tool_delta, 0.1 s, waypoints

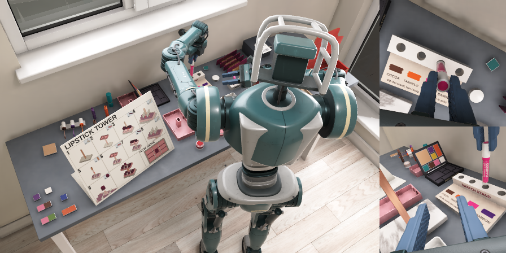R 197 1218 1209, -96 29 4, 5 0 100, 38. L 43 1209 1326, -12 99 11, 72 1 70, 16. Base. Camera 1366, 2 80 60, 100 -2 0

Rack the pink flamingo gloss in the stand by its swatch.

R500500501501500499500 L500500508500500502484 B500500500
